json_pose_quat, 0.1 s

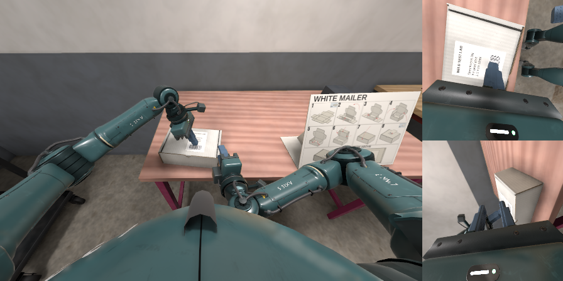R 397 -53 147, 96 11 -25, -26 4 -97, 30. L 492 42 105, -5 -34 -94, -99 17 0, 0. Base. Head -3 47. Camera 108 -4 523, 68 -4 -73, -5 -100 0
{"right": {"position": [0.397, -0.053, 0.147], "rotation": [0.471, -0.572, 0.546, -0.392], "gripper": 0.030}, "left": {"position": [0.492, 0.042, 0.105], "rotation": [0.132, 0.636, -0.752, 0.113], "gripper": 0.000}, "base": [0.000, 0.000, 0.000], "head": [-0.052, 0.822]}

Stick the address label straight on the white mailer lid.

{"right": {"position": [0.398, -0.054, 0.147]}, "left": {"position": [0.486, 0.043, 0.094], "rotation": [0.133, 0.636, -0.752, 0.112], "gripper": 0.004}, "head": [-0.050, 0.822]}
